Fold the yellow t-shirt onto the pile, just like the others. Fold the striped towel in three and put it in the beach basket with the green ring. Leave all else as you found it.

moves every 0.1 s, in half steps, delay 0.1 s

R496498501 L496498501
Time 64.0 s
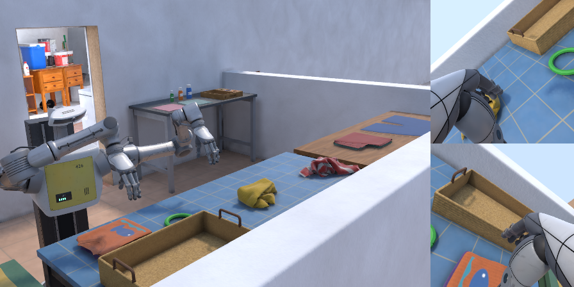C516 R415653620500600500561500421104t509490633i525612635m507613635r489613631e329616589 L482655717500600500439500579104t509510633i525388635m507387635r489387631e447663799

R498496501 L498496501
R498490501e503494501 L498490501e500490500
R496482501e502484499 L496480501e500482500
R496474499e502476499 L496472501e500474500
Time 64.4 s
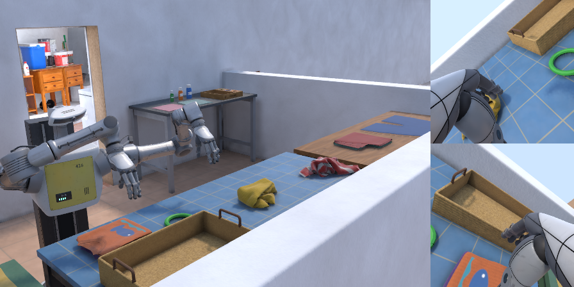C516 R415652620500600500561500421104t509490633i525612635m507613635r489613631e330615589 L482654717500600500439500579104t509510633i525388635m507387635r489387631e447662799

R496466499e502470499 L496466499e500468500
R498458501e503464501 L497458499e500460500
R498452501e503458503 L498450501e501454497
R496448501e503456503 L496446501e501452497
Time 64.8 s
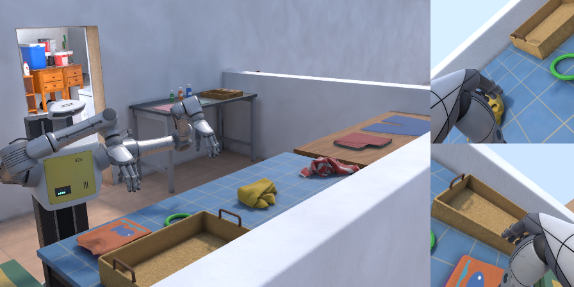C516 R415644619500600500561500421104t509490633i525612635m507613635r489613631e329608589 L482646717500600500439500579104t509510633i525388635m507387635r489387631e447655799

R496450501e503456501 L496450501e502452499
R498452501e503456501 L496452501e500454500
R498456501e503458501 L496456501e500456500
R496456501e503460501 L497456499e500458500
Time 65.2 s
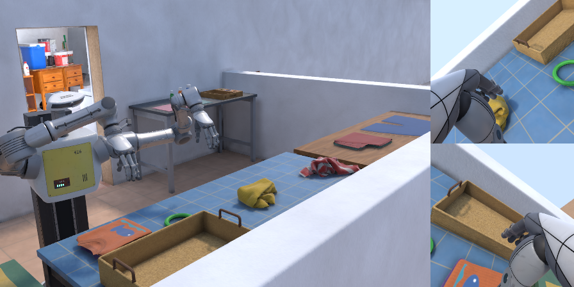C516 R415634620500600500561500421104t509490633i525612635m507613635r489613631e329598589 L482636717500600500439500579104t509510633i525388635m507387635r489387631e447645799

R496458499e502462499 L497458499e500460500
R496458499e502460499 L496456501e500458500
R498456501e503458501 L496454501e500456500
R498456501e504460501 L496456501e500458500
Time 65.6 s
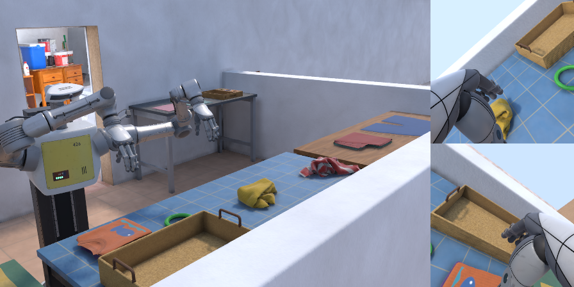C516 R415625619500600500561500421104t509490633i525612635m507613635r489613631e329590589 L482627717500600500439500579104t509510633i525388635m507387635r489387631e447636799

R496456501e504460501 L496456501e500458500
R496454501e503458501 L497454499e500454500
R496454501e503460501 L496454499e500456500
R496458499e503462501 L496458501e500460500
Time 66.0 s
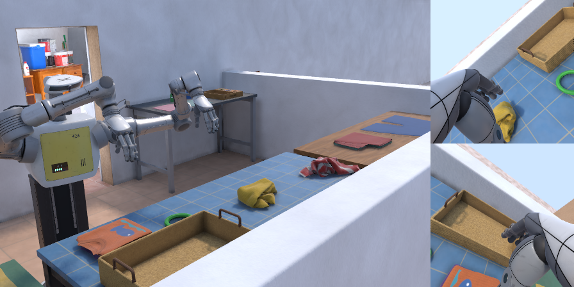C516 R415615620500600500561500421104t509490633i525612635m507613635r489613631e329580589 L482617717500600500439500579104t509510633i525388635m507387635r489387631e447627799

R496460499e503462501 L496460501e500462500
R498460501e503462501 L498460501e500460500
R498458501e504462501 L496456501e502458499
R496456501e504460501 L496454501e502456499
